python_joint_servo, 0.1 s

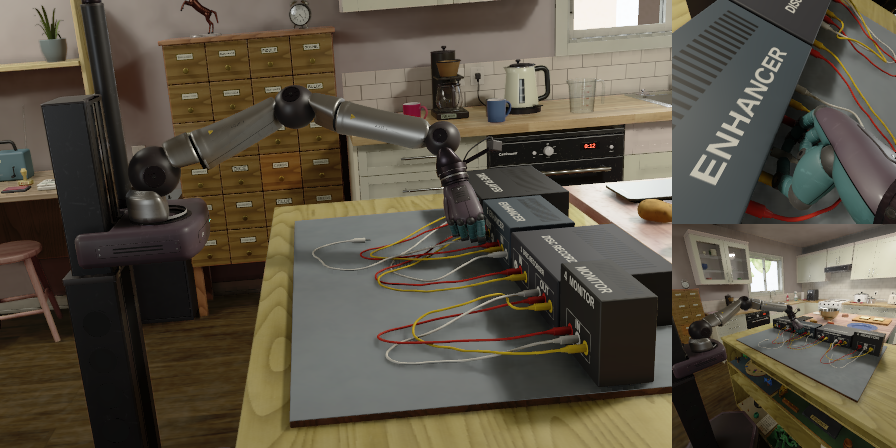R joints -10 71 -50 46 25 59 82, 760 -156 41, 24 19 -95, -3 -98 -21, 0, tips 17 35 106, 19 56 108, 7 45 63, -10 43 56, -22 42 51. Torso joints 707. Base. Camera 419 -1657 547, 2 96 -28, 100 -5 -8
arm.servo_j([-0.169, 1.242, -0.864, 0.800, 0.441, 1.028, 1.427])
arm.gripper.move(0.000)
arm.move_thumb(0.017, 0.035, 0.106)
arm.move_index(0.019, 0.056, 0.108)
arm.move_middle(0.007, 0.045, 0.063)
arm.move_ring(-0.010, 0.043, 0.056)
arm.move_little(-0.022, 0.042, 0.051)
torso.move(0.707)
base.move(0.000, 0.000, 0.000)

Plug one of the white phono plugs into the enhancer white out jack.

arm.servo_j([-0.163, 1.249, -0.864, 0.779, 0.441, 1.038, 1.432])
arm.move_thumb(0.020, 0.054, 0.094)
arm.move_index(0.023, 0.038, 0.095)
arm.move_little(-0.021, 0.041, 0.051)
